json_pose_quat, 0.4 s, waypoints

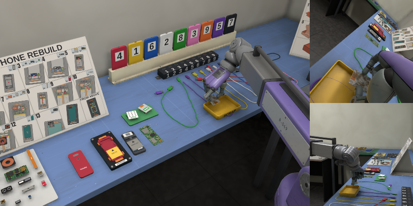R 378 -497 47, 1 1 -100, 65 76 1, 11, tips 17 25 105, 17 69 106, 7 32 69, -8 28 64, -17 31 56. Base. Camera 363 553 851, 18 -75 -63, -96 -26 3
{"arm": {"position": [0.378, -0.497, 0.047], "rotation": [0.004, 0.346, 0.938, 0.005], "gripper": 0.011, "thumb": [0.017, 0.025, 0.105], "index": [0.017, 0.069, 0.106], "middle": [0.007, 0.032, 0.069], "ring": [-0.008, 0.028, 0.064], "little": [-0.017, 0.031, 0.056]}, "base": [0.000, 0.000, 0.000]}

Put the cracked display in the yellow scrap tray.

{"arm": {"position": [0.358, -0.516, 0.036], "rotation": [0.002, 0.346, 0.938, 0.002], "gripper": 0.000, "thumb": [0.018, 0.031, 0.102], "index": [0.018, 0.062, 0.103], "ring": [-0.008, 0.028, 0.063], "little": [-0.017, 0.031, 0.057]}}
